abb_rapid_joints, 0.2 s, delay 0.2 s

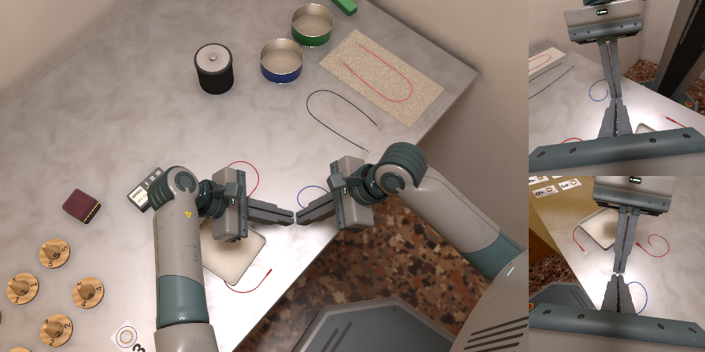R joints -20 -4 0 127 18 -82 139, 399 -129 18, 42 35 -84, 64 -77 0, 3. L joints 35 4 -54 66 -102 92 -96, 428 -107 18, -58 -48 -65, -64 77 0, 3. Torso joints 865. Camera 263 176 970, 25 -32 -92, -80 -60 -1
T_ROB_R: MoveAbsJ [-19.7,-4.3,-0.3,126.9,17.6,-81.6,139.3], vmax, fine, tool0;
T_ROB_R: g_MoveTo 2.7;
T_ROB_L: MoveAbsJ [34.6,4.1,-53.6,66.4,-101.5,91.6,-96.3], vmax, fine, tool0;
T_ROB_L: g_MoveTo 2.9;
Set_torso [864.7];

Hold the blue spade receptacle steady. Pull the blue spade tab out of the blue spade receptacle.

T_ROB_R: MoveAbsJ [-19.8,-4.1,-0.2,127.3,17.0,-82.9,139.5], vmax, fine, tool0;
T_ROB_R: g_MoveTo 0.0;
T_ROB_L: MoveAbsJ [36.2,4.8,-53.3,64.8,-101.4,92.1,-97.7], vmax, fine, tool0;
T_ROB_L: g_MoveTo 0.0;
